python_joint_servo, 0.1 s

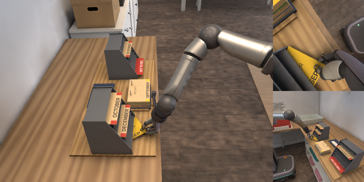R joints 103 37 39 99 61 36 71, 562 -160 800, 87 11 -48, -46 -14 -88, 0, tips 16 48 98, 21 56 106, 5 54 107, -8 32 49. Torso joints 765. Base. Camera 435 485 1561, 15 -76 -64, -99 -15 -6
arm.servo_j([1.793, 0.642, 0.687, 1.720, 1.064, 0.634, 1.239])
arm.gripper.move(0.000)
arm.move_thumb(0.016, 0.048, 0.098)
arm.move_index(0.021, 0.056, 0.106)
arm.move_middle(0.005, 0.054, 0.107)
arm.move_ring(-0.008, 0.032, 0.049)
torso.move(0.765)
base.move(0.000, 0.000, 0.000)

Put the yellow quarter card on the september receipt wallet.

arm.servo_j([1.820, 0.720, 0.649, 1.802, 0.990, 0.614, 1.229])
arm.move_thumb(0.018, 0.064, 0.087)
arm.move_index(0.018, 0.042, 0.101)
arm.move_middle(0.005, 0.046, 0.103)
